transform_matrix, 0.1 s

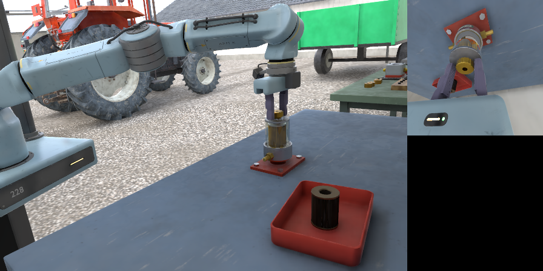R 712 303 137, 0 0 -100, 46 89 -1, 37. Base. Camera 850 -453 324, -41 86 -30, 91 40 -9
matrix: -0.889 0.458 -0.004 0.712 0.458 0.889 -0.004 0.303 0.001 -0.006 -1.000 0.137; gripper: 0.037
base: 0.000 0.000 0.000

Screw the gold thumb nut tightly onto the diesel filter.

matrix: -0.999 0.048 -0.002 0.704 0.048 0.999 -0.005 0.305 0.001 -0.006 -1.000 0.137
